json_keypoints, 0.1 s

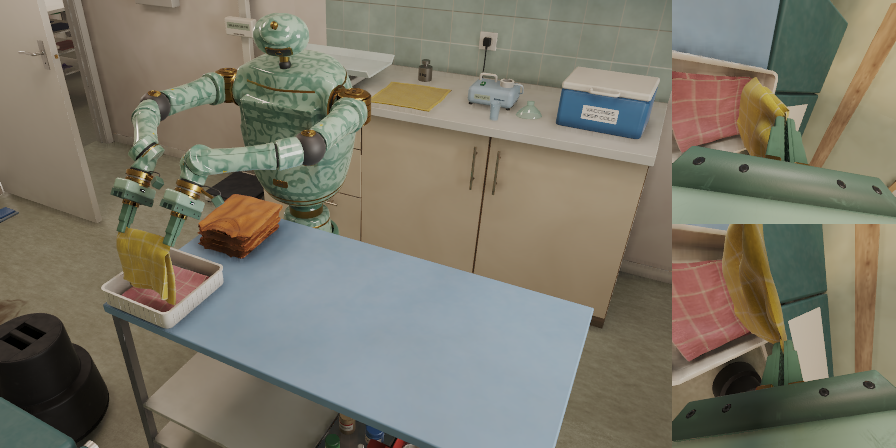R 746 -84 202, 65 6 -75, 75 2 66, 3. L 741 71 206, 65 -3 -76, 76 3 65, 2. Base. Camera 1602 1039 1001, -74 -42 -52, -49 87 -2
{"right": {"points": [667.9, -91.0, 292.5, 737.8, -83.8, 194.5, 755.1, -83.4, 209.5]}, "left": {"points": [662.1, 74.1, 296.9, 749.1, 71.0, 213.6, 732.2, 70.3, 198.9]}, "base": [0.0, 0.0, 0.000]}

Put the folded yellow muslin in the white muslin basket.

{"right": {"points": [679.8, -90.0, 281.8, 755.3, -82.9, 188.3, 769.8, -82.6, 202.1]}, "left": {"points": [674.7, 75.3, 285.7, 764.4, 72.2, 205.4, 749.8, 71.5, 191.7]}}
